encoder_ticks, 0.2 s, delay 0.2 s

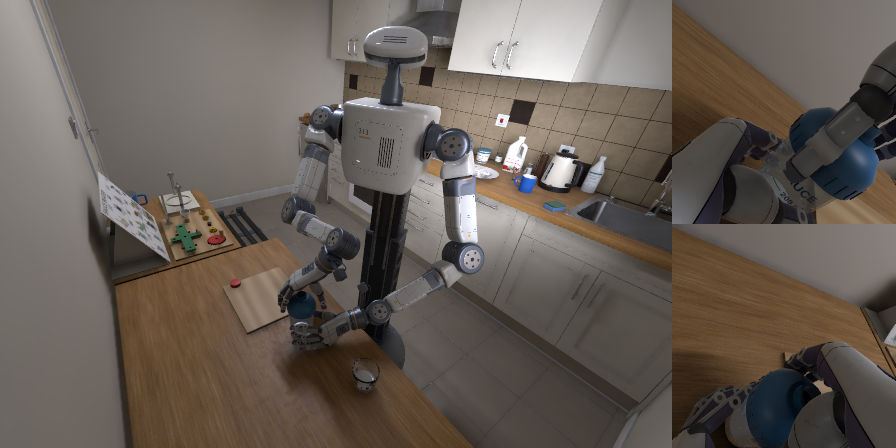R joints 35 0 -57 85 -9 -113 102, 524 -6 980, 5 4 -100, 59 -80 0, 96, tips 15 -11 123, 21 104 124, 4 105 125, -13 105 122, -28 103 103. L joints 13 22 -46 76 -30 14 134, 521 -9 916, 8 -97 -24, -100 -8 0, 60, tips 18 -12 128, 26 -88 129, 2 -88 132, -12 -104 121, -28 -102 103. Torso joints 881. Camera 1038 363 1620, -76 -41 -50, -50 86 5
2448,2043,1396,3019,1949,764,3209,96,15,-11,123,21,104,124,4,105,125,-13,105,122,-28,103,103,2196,2301,1523,2908,1712,2203,3575,60,18,-12,128,26,-88,129,2,-88,132,-12,-104,121,-28,-102,103,881

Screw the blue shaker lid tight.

2447,2066,1382,3048,1960,791,3173,96,15,-11,123,21,105,124,4,106,125,-13,105,122,-28,103,103,2195,2300,1524,2908,1711,2204,3573,46,21,-51,121,24,-66,129,1,-74,131,-12,-103,121,-28,-102,103,881
